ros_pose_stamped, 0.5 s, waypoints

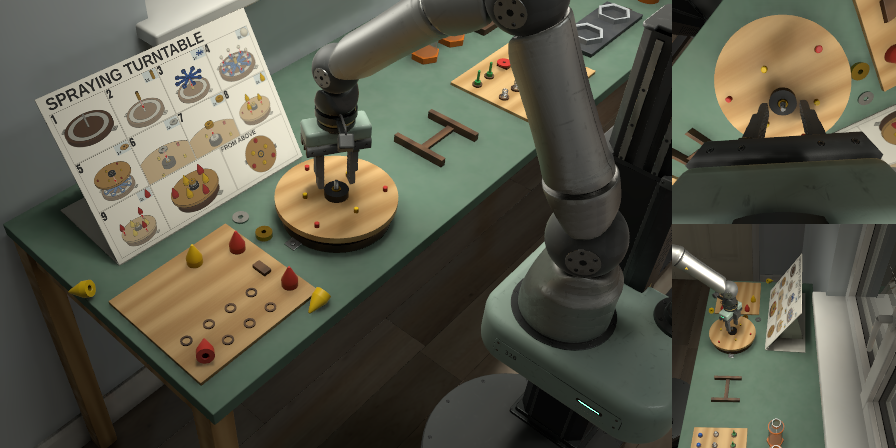R 115 -425 86, 0 0 -100, 85 -53 0, 44. Camera 882 282 978, -53 -49 -69, -68 73 1
pose: {position: {x: 0.1153, y: -0.4250, z: 0.0857}, orientation: {x: 0.875, y: 0.484, z: 0.000, w: 0.000}}
gripper: {position: 0.0444}

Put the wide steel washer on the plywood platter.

pose: {position: {x: 0.1983, y: -0.4928, z: 0.1089}, orientation: {x: 0.921, y: 0.390, z: 0.000, w: 0.001}}
